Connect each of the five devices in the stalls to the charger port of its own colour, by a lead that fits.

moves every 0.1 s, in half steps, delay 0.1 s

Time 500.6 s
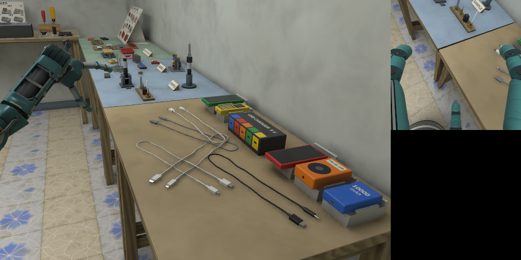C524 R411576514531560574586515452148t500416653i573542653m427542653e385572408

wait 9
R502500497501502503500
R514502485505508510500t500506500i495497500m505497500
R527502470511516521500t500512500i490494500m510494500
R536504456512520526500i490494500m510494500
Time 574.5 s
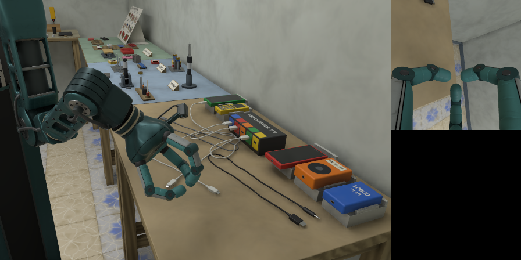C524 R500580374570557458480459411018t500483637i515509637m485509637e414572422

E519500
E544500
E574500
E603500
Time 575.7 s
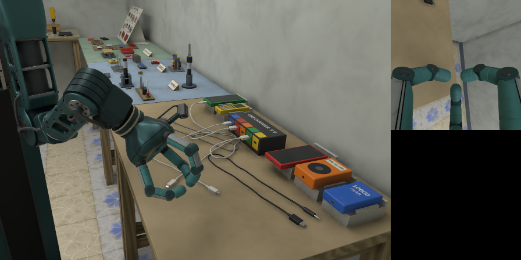C524 R500580374570557458480459411018t500483637i515509637m485509637e414572422

E581500
E549500
hold
hold
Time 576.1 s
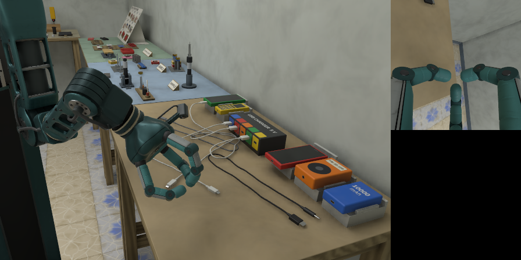C524 R500580374570557458480459411018t500483637i515509637m485509637e414572422

hold
hold
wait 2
R530502518499508497500
R560506536499516497500
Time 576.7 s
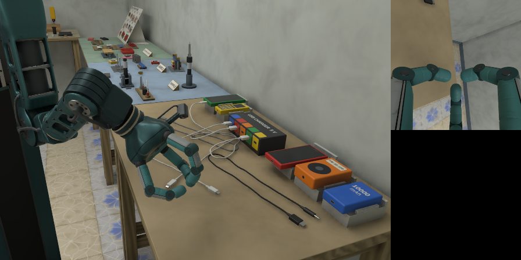C524 R500580374570557457479459411018t500483637i515509637m485509637e414572422

R579510550497520497500
R588512553497520497500
R590512553503520503500
R589514549512520510500
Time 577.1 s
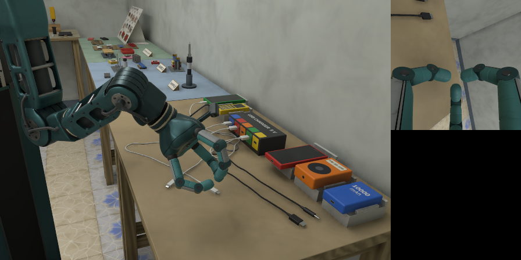C524 R517583384564555446466458416018t500483637i515509637m485509637e421571422

R583516543518518516500
R573516535521516519500
R562516530524514522500
R555518524526512523500
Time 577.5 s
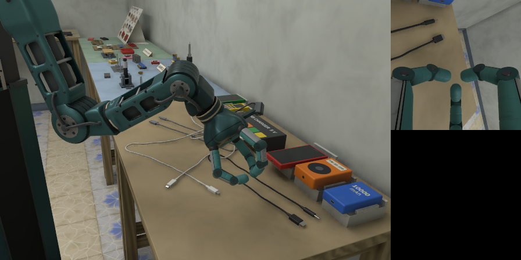C524 R532586392550567446459463416018t500483637i515509637m485509637e437567420

R553522519527510521500
R550530514527510521500
R542538505526510519500
R532540498520510515500
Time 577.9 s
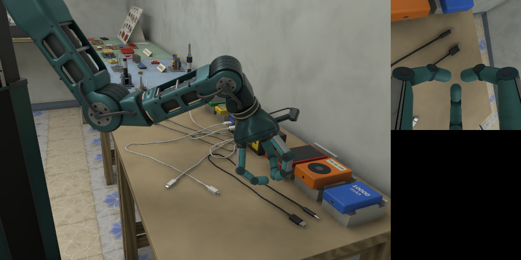C524 R544592396533584457457472414018t500483637i515509637m485509637e455558417

R516526497512506508500
hold
hold
hold
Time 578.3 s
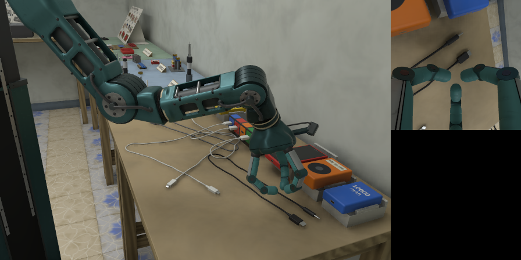C524 R548597396525590464455478414018t500483637i515509637m485509637e462553415

R511514485
R522530469
R522536469
R513534479501500498500
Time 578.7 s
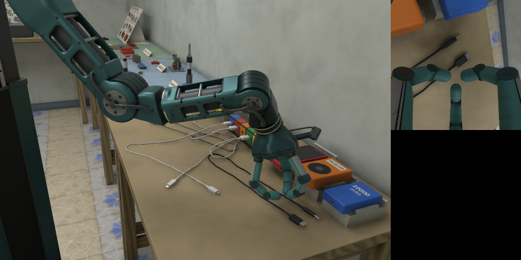C524 R550600393525590464455478414018t500483637i515509637m485509637e464552413

R507528490
R502524494
R501518498
R503512499
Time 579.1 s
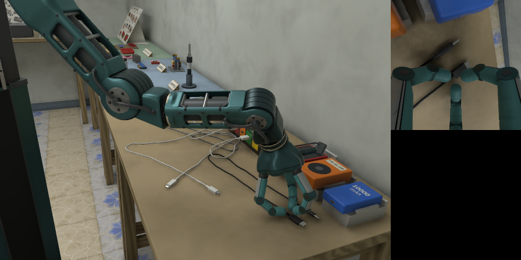C524 R552608390525590464455478414018t500483637i515509637m485509637e465550412

R502508501
hold
hold
Rt500504500i495497500m504498500
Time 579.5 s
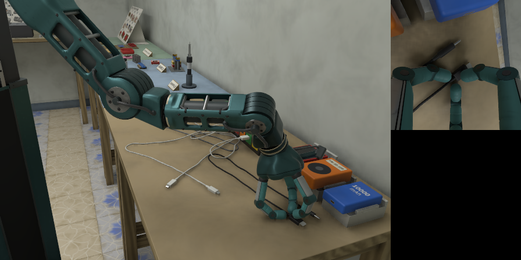C524 R552608390526590464455478414018t500483636i515509637m485509636e466550412

R500506500
Rt500504500
Rt500504500i497498499m504498500
Rt500506495i490494492m508495493
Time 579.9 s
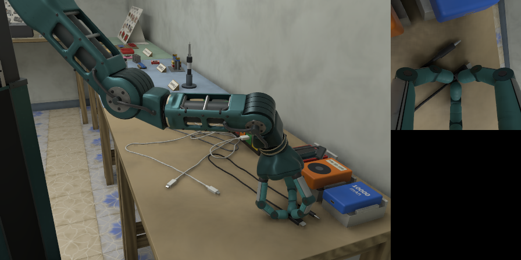C524 R552609390526590464455478414010t500487636i511506637m489507636e466549412

Rt500513489i482489483m517490484
Rt500516486i480488480m521488479
Rt500513491i486492488m517490486
Rt500515489i483490485m520489483
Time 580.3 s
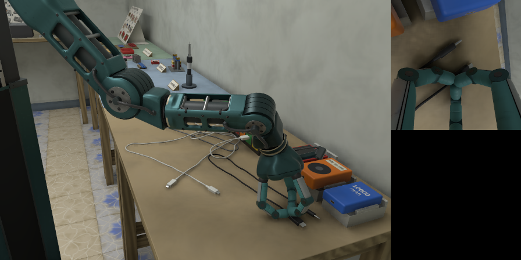C524 R552609390526590464455478414001t500490634i505503632m491505634e466549412

Rt500518485i480488480m523487477
Rt500519484i479488479m524486476
Ri478488478m524486475
Rt500520483
R498498499
R498490499i478487477m525486474
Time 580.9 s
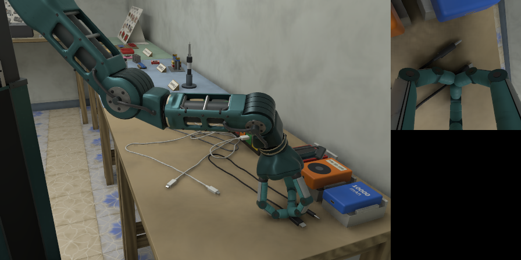C524 R552609390526590464455478414001t500490636i505503633m491505635e465550412

R501480498t500519483i479488478m524486475
R500472500t500516487i482490483m521488481
R500462500t500515488i483490485m520489483
R500462500m520489482
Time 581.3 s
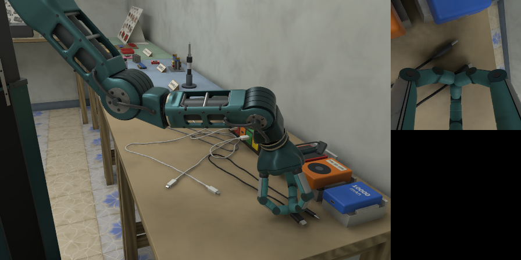C524 R552604390526590464455478414000t500490637i505503634m491505636e465550412

R500476500t500516487i483490484
hold
R500500500
hold
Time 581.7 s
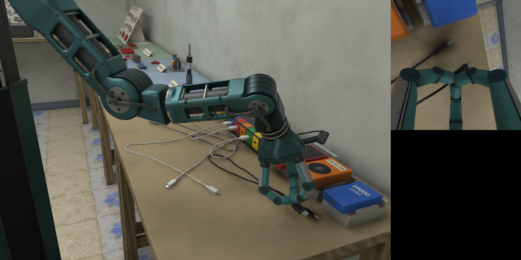C524 R552600390526590464455478414000t500490637i505503635m491505636e465550412

R499498504500496500500
R487488521498484499500
R475478540496472499500
R466478556496464499500
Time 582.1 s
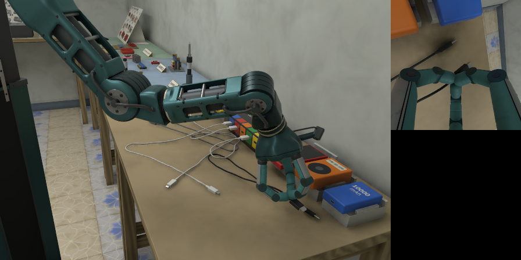C524 R550597394530589466464477409000t500490637i505503635m491505636e463552413

R461484563496462499500t500518485i480489480m522487478
R461492563496464499500t500520483i478488477m524486475
R465496564498464499500t500522480i477486473m526485471
R468498561498464499500
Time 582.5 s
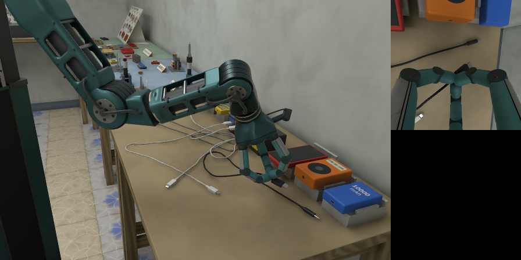C524 R542595408540588473491475404000t500490637i505503635m491505637e455559418

R469500559496464499500i476486473m527485471
R469500559496464499500t500519483i479488478m524486476
R471500560496464499500t500517487i482490483m521488481
R473502561498462499500t500517486
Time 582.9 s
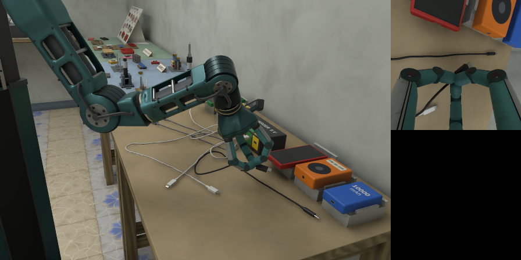C524 R535594422547586483517472405000t500490637i505503635m491505637e449562422

R474504561499462497500t500518485i481489481m522487479
R475506559499464497500t500520482i479488477m524486475
R477506560499464497500t500517486i482489482m521488480
R479506559499464497500
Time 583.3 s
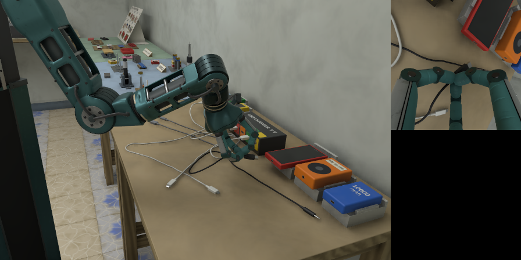C524 R530595434552585494539470413000t500491638i505503636m491505637e446564424

R484508558497464497500
R490510560497464497500
R494514559499462497500
R503516558501462496500
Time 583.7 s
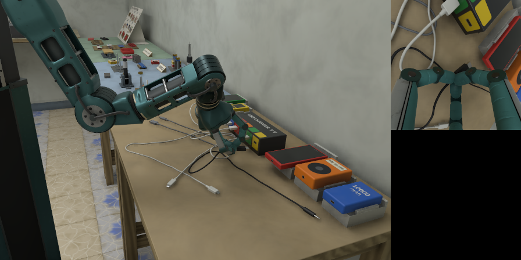C524 R527597447554584507560467427000t500491638i505503636m491505637e445565427

R513516552501466496500
R525514539499478497500
R530510526
R519504512
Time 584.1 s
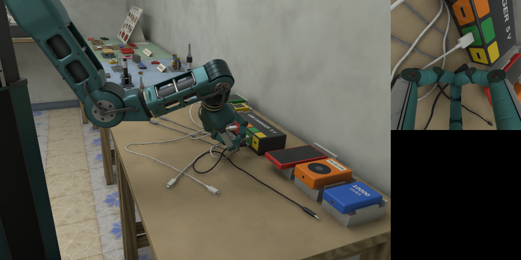C524 R532601458553583517573466441000t500491638i505503636m491505637e450562430

R507500504
hold
hold
R506498502501498496500
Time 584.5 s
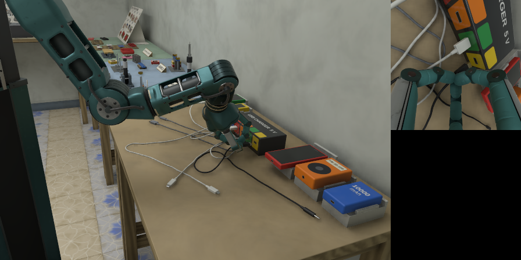C524 R533601459553583517573466441000t500491638i505503636m491505637e451561431

R511498504500498494500
R511498504499500496500
R510500503
R508500502
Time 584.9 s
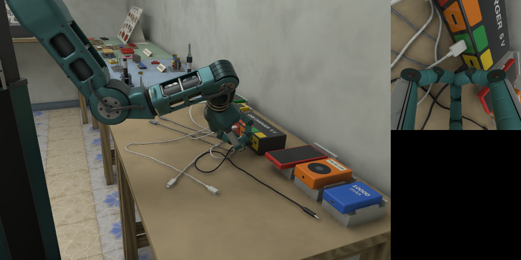C524 R535601459555581518572463442000t500491638i505503636m491505637e452561431

R506500502
R506498502
R508498502
Rt500519483i479488478m523486476
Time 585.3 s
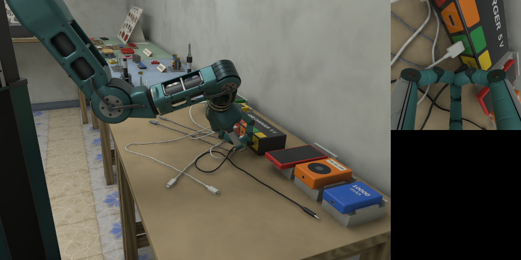C524 R536601460555582518573464442000t500490638i504503636m491505637e453560431

Rt500521481i478487475m525485473
Rt500523479i476486472m527484470
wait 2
R508500502
R511500506
R513500506501500498500
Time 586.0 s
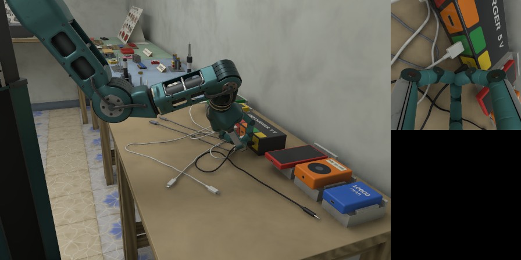C524 R536601460555582517573464442000t500491638i504503636m491505637e453560431

R515500505
R519500506
R521498507
R522498509
